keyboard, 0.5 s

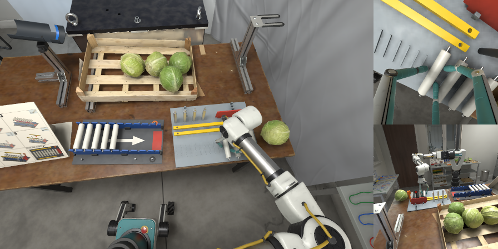R 228 844 274, 0 100 0, 99 0 12, 46, tips 0 -29 200, 25 15 200, -25 15 200. Base. Camera 868, 3 91 41, 100 -3 0

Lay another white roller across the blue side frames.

> x31 thumb 0 11 -2 index -12 -7 -3 middle 12 -7 -3
